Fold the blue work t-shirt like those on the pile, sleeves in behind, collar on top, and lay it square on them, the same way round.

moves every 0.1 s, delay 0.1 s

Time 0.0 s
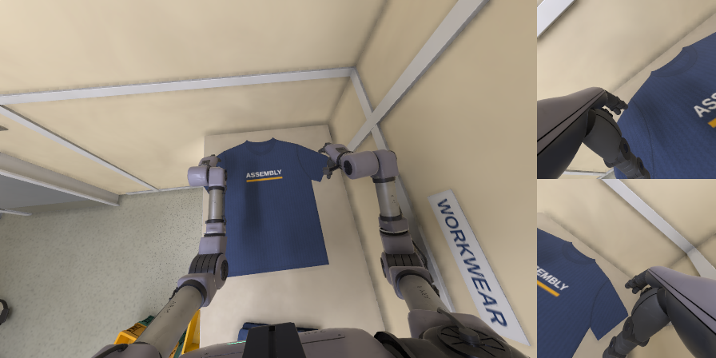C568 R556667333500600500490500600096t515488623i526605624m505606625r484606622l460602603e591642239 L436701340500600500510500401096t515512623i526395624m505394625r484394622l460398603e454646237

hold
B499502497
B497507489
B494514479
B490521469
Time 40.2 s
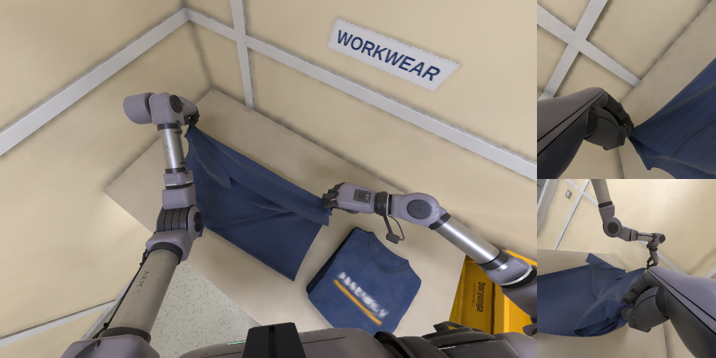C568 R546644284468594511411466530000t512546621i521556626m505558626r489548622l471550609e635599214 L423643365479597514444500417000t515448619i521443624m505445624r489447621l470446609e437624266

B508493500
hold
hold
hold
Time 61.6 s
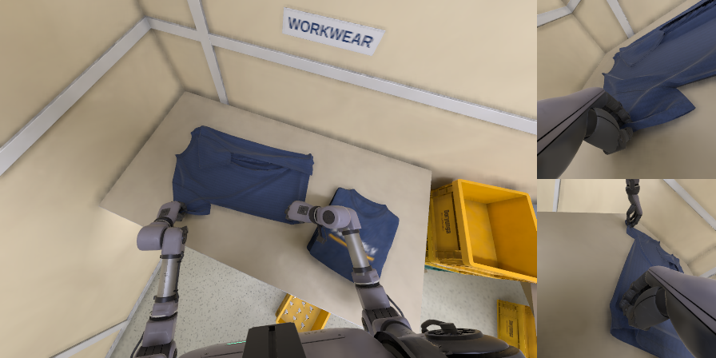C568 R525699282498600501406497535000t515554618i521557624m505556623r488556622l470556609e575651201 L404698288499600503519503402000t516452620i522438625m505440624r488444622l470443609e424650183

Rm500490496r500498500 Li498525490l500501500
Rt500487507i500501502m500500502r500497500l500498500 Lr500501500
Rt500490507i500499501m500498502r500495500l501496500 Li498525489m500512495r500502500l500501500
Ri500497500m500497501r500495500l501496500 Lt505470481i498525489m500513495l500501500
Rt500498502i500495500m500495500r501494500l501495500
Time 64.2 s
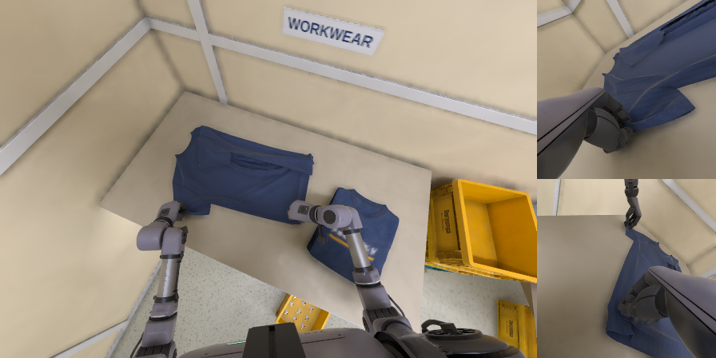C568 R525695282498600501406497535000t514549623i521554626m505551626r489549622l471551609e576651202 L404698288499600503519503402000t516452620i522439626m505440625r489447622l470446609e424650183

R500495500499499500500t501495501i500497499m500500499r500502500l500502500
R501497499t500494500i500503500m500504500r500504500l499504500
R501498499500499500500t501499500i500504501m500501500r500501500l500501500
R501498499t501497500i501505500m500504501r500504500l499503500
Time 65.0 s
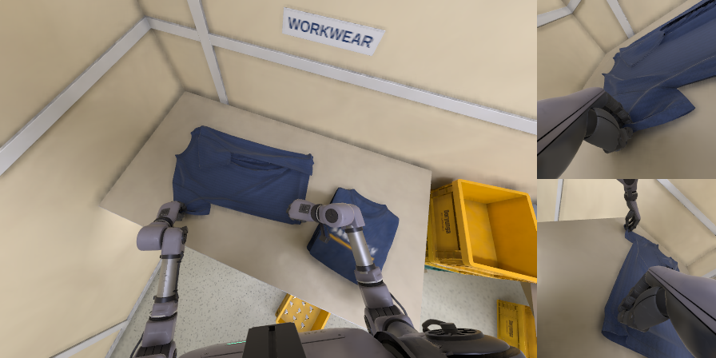C568 R525692282498600501406497533001t515538625i521552626m505555626r488556622l470557609e577651203 L404698288499600503519503402000t516452620i522439626m505440625r489447622l470446609e424650183

R502498499t500501500i500505501m500499500r500499500l500499500
Rt500497500i501508501m500503500r500503500l499503500
R501499500500499500500t500501500i500504500m500499500r500499500l500499500
Rt500497500i501507500m500503500r500503500l499502500
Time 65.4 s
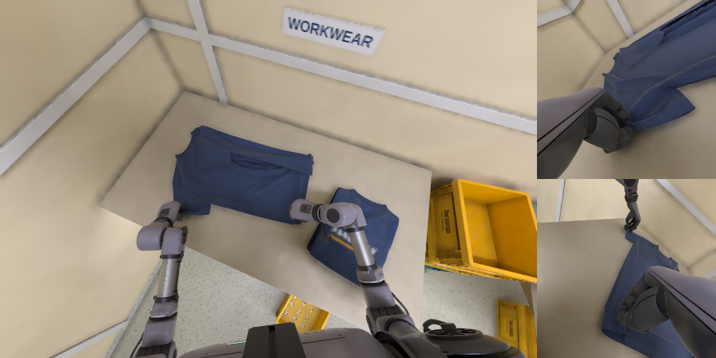C568 R526692282498600501406497533002t515538625i521554627m505556626r488556622l470558609e578651203 L404698288499600503519503402000t516452620i522439626m505440625r489447622l470446609e424650183

R501500499t500501500i500501499m500499500r500499500l500499500
R501500499t500498499i500503498m500502499r500503500l499502500
R501500499500499501500t500495500i501505499m500505500r500505500l499505500
Rt500491500i501509500m500509500r499509500l498507500
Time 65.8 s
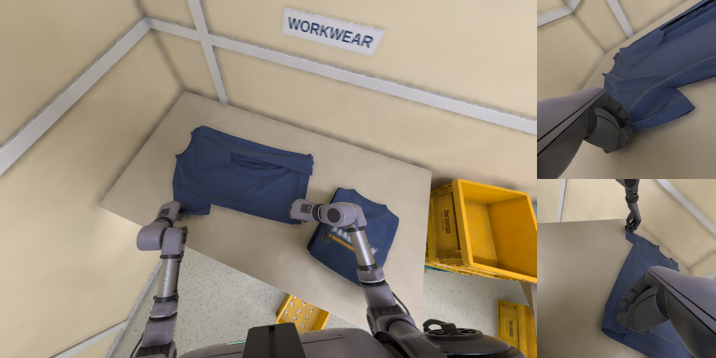C568 R526691282497600501405497532006t515536624i521558625m505558625r488558622l469559609e579650203 L404698288499600503519503402000t516452620i522439626m505440625r489447622l470446609e424650183

R500500500500500500500t500489500i501511500m500511500r499510500l498510500
R500500500t500489500i501511500m500511500r499511500l498510500
Rt500489500i501511500m500511500r499511500l498511500
Rt500489500i501511500m500511500r499511500l498510500
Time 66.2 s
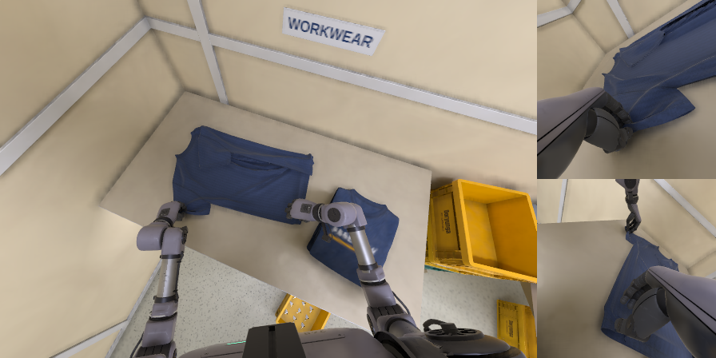C568 R526691282497600501405497531029t515525624i522569625m505569625r487570622l467570609e579651203 L404698288499600503519503402000t516452620i522439626m505440625r489447622l470446609e424650183

Rt500489500i501509500m500509500r499509500l498510500
Rt500493500m500506500l499506500
Ri500503500
Rr500501500
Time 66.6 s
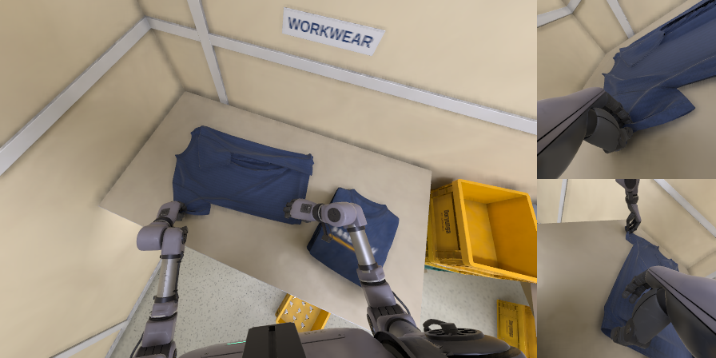C568 R526691282497600501405497531054t515512624i524581626m505581625r486582622l465582609e579651203 L404698288499600503519503402000t516452620i522439626m505440625r489447622l470446609e424650183

R500501499
R500506501t500499500m500501500r500501500l500501500
R500511503500499500500i500501500
R500511503t500499500r500501500l500501500
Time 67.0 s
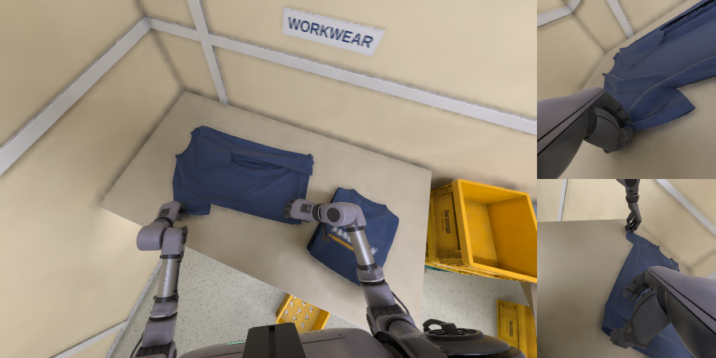C568 R526694283497600501405497531057t515511624i524582626m505583625r486583622l464583609e578651204 L404698288499600503519503402000t516452620i522439626m505440625r489447622l470446609e424650183

R500509502500499500500
R501508501
R501507500
R500506499
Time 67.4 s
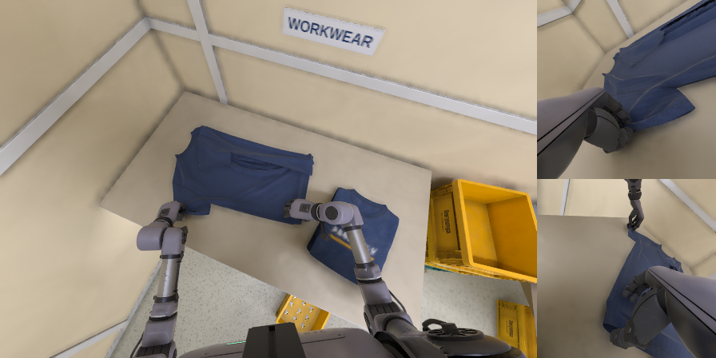C568 R526697284497600501405497530058t515510624i524583626m505583625r486583622l464584609e577651204 L404698288499600503519503402000t516452620i522439626m505440625r489447622l470446609e424650183

R500505499
R500503499
R501503499
hold
Rt500502500i500499500m500498500r500498500l500498500
Rt500507500i500497500r500496500l501495500
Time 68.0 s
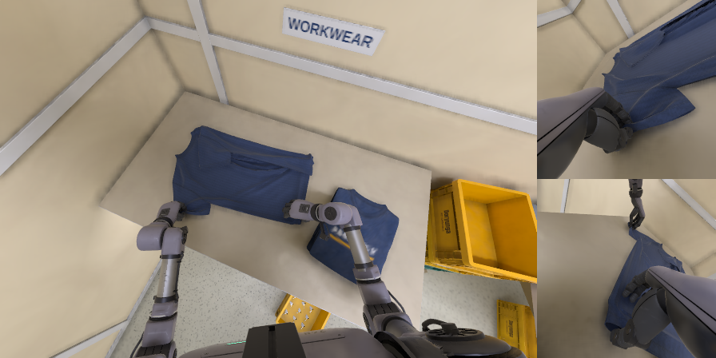C568 R526698284497600501405497530057t515511624i524583626m505583625r486583622l464584609e576651204 L404698288499600503519503402000t516452620i522439626m505440625r489447622l470446609e424650183

Rt501520497i499490499m500494499r501494500l501495500
R500503499t503537492i499482497m500490498l501496500
R499503500t504547484i498476495m500486497r500496500l501496500
R500502499500500501500t503531487i498479495m500486497r501494500l501494500
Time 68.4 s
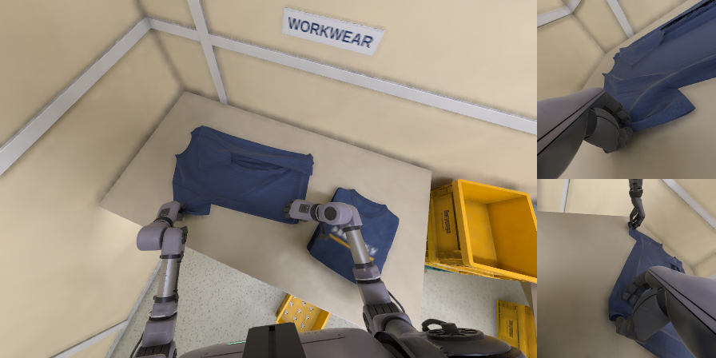C568 R526699284497600501405497530022t516537620i523571624m505576624r487577622l466578609e576651204 L404698288499600503519503402000t516452620i522439626m505440625r489447622l470446609e424650183

R500501499t501512495i499487497m500489499r501493500l501494500
Rt500497503i500494499m500497501r500496500
R500501500t499483508i500501501m500502502
R500501500500500501500t498472510i501507502m500505502
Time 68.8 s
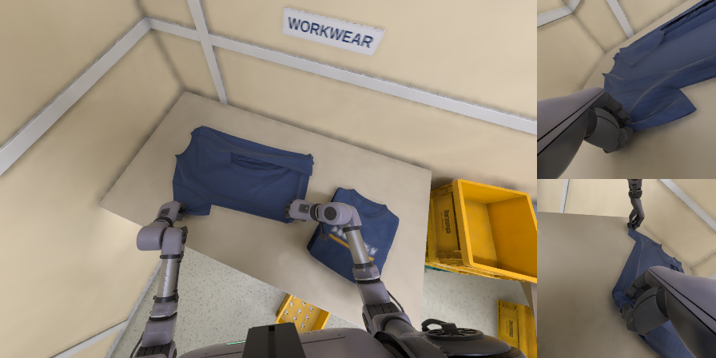C568 R525699284496600501405496530002t517548617i522563623m505566624r487571622l467571609e576651204 L404698288499600503519503402000t516452620i522439626m505440625r489447622l470446609e424650183

Ri500506502m500502502r500498500l500498500
R499501499t499485504i500505502m500502502
Rt499493502i500501501m500500501
R500503499500500500500t499497501r500496500l501496500
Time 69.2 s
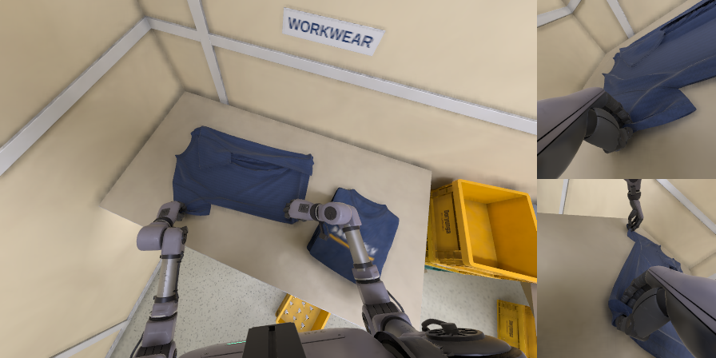C568 R525698284495600501405495530023t516531623i522569626m505568625r487569622l467570609e576651204 L404698288499600503519503402000t516452620i522439626m505440625r489447622l470446609e424650183

R501503499501500501500t500510498i499493498m500496499r501493500l501494500
R500503499t502525490i499485495m500492497
R500503499500500502500t504538481i498478492m500488496l501497500
Rt504532482i499482493m500489496r500498500l500498500
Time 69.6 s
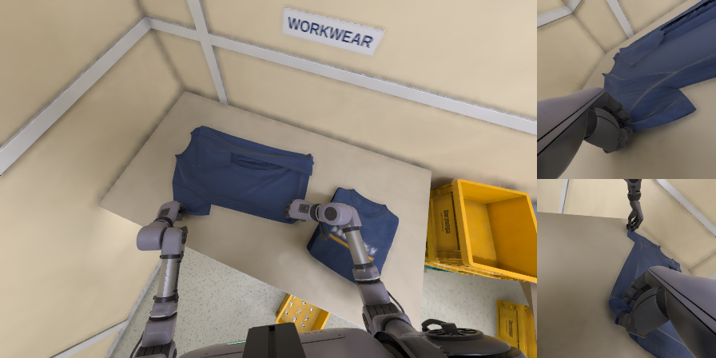C568 R525699284494600502405493530002t516545619i522560623m505563624r488563622l468564609e576651204 L404698288499600503519503402000t516452620i522439626m505440625r489447622l470446609e424650183

R501501499500500501500t504525486r500498500l501498500
R500501499501500501500t504525485i498482493m500491497r500498500l501497500
Rt504526484i498480492m500489496r500497500l501497500
R501501499500500501500t504526484r500497500
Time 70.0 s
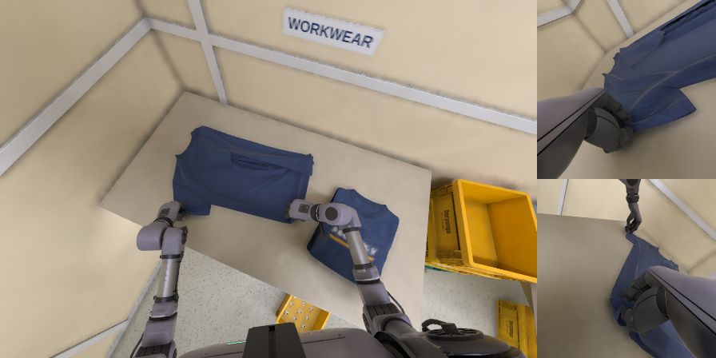C568 R524699284491600503405491530000t516547619i522561624m505562624r488560622l469561609e576651203 L404698288499600503519503402000t516452620i522439626m505440625r489447622l470446609e424650183

R501501499500500501500i498479492m500488496l500498500
Rt504527484r500498500
Rt504527483i498478491l500498500
Rt504528482i498478491m500488495r500498500
Rm500487495r500498500
Rt505529482l500499500
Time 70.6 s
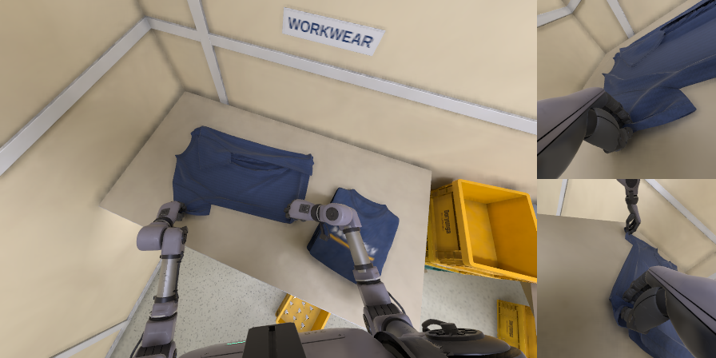C568 R524699284490599503405490530000t516547620i522561625m505561625r488557622l470557609e576651203 L404698288499600503519503402000t516452620i522439626m505440625r489447622l470446609e424650183

Ri498477490r500498499
Rr500498499l500499500
Rr500498499l500499500
Rt505530481m500487494r500498500
R501502498500500500500
Ri498476490
hold
R501501499 L500502498
R501498498m500486495r500498499l500499500 L500499498
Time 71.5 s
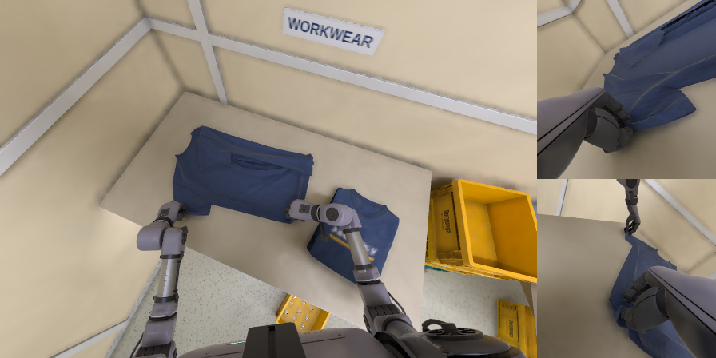C568 R524699284490599504405489530000t516547620i522561625m505561625r488557622l470556609e576651203 L404698288499600503519503402000t516452620i522439626m505440625r489447622l470446609e424650183

R500495498 L500497498
R500494497 L500495497
R500494497t505531480i498475489m500486494r500498500 L499495498
R499497497 L499497497
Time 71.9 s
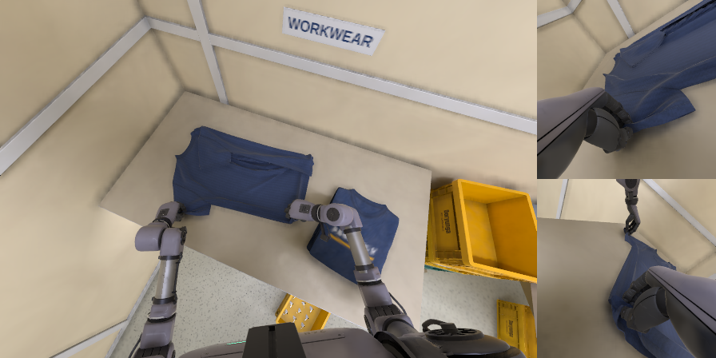C568 R524697283490599503405489530000t516547620i522561625m505560626r488556622l470555609e577651203 L404697287499600502519503402000t516452620i522439626m505441625r489447622l470446609e423649183

R499498497l500499500 L499498496
R498499495 L498499495
R499500494 L498499494
R498499494 L498499493
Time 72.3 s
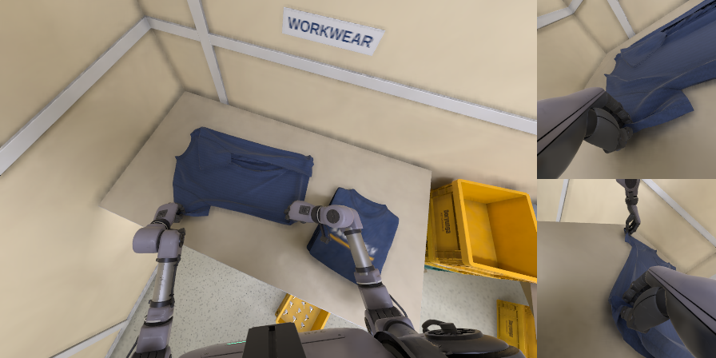C568 R523696281490599503405489530000t516547620i522561625m505560626r489555622l470555609e577651201 L403696285499600502519502402000t516452620i522439626m505441625r489447622l470446609e421648180

R498499493 L498499493
R497499491 L497500492
R497500490 L496500490
R497500490 L496500489
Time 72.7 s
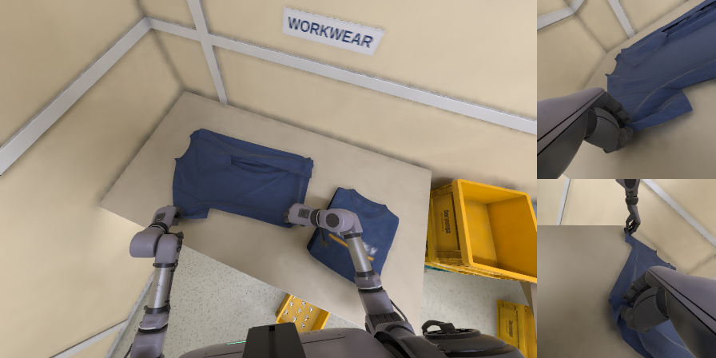C568 R522695278490599503405490530000t516547620i522561625m505560626r489555622l470555609e576650199 L402696283499600503519503402000t516452620i522439626m505441625r489447622l470446609e419647178

R497500489 L496500488
R497500488 L496499487
R496500487 L495499486
R496500486 L495500486
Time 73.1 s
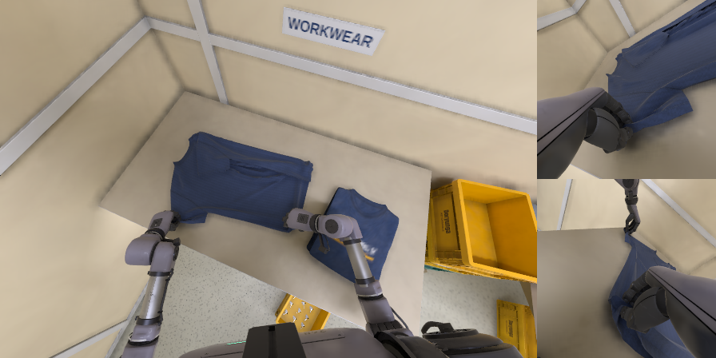C568 R521695273490599504405489530000t516547620i522561625m505560626r489555622l470555609e575649193 L400695276499600502519502402000t516452620i522439626m505441625r489447622l470446609e413642171

R496500485 L495500486
R496500484 L495500484
R495500485 L495501484
R497500491 L497501490
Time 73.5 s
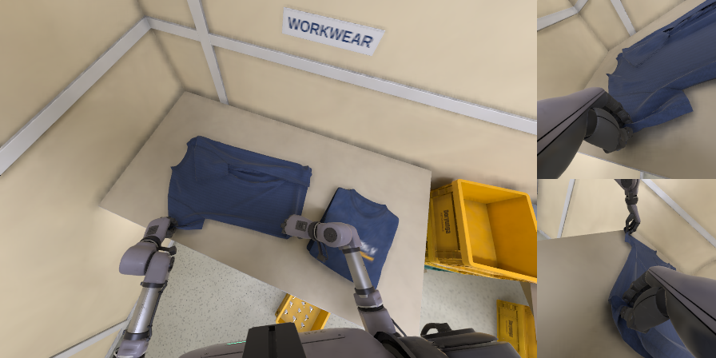C568 R519695266490599503405489530000t516547620i522561625m505560626r489555622l470555609e573648186 L398695270499600502519502402000t516452620i522439626m505441625r489447622l470446609e408637164

L499500497
hold
Lm500513494
R500500499
